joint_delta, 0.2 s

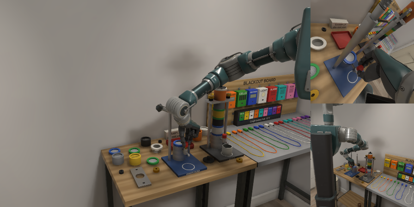R joints 66 21 -102 83 -121 103 -16, 493 -110 120, 1 1 -100, -9 -100 -1, 14, tips 15 32 124, 24 61 125, 7 60 125, -10 43 56, -22 42 50. Torso joints 857. Base. Camera 93 777 595, 51 -81 -29, -85 -53 -1

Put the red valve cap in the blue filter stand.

R497497499492497495499487t503518494i497488496m499493497r500500500l501499501 B500500500
